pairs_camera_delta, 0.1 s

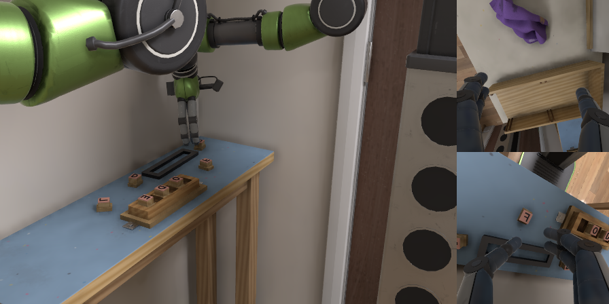R -84 -34 1202, 10 99 9, -5 9 -99, 32, tips 0 -25 146, 12 24 147, -12 24 147. L -379 138 370, -5 93 37, -64 -31 70, 126, tips 0 75 145, 12 -74 147, -12 -74 147. Base. Camera 484, 0 -93 -37

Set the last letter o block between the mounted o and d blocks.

R: position x=+8 y=-26 z=+66 rotation rx=+5.6 ry=-4.6 rz=+2.2 grip=+1 index index_x=+0 index_y=+0 index_z=+0 middle middle_x=+0 middle_y=+0 middle_z=+0 | L: position x=+0 y=+0 z=+0 rotation rx=+0.0 ry=+0.0 rz=+0.1 | base forward=+0 left=+0 turn_left=+0.0
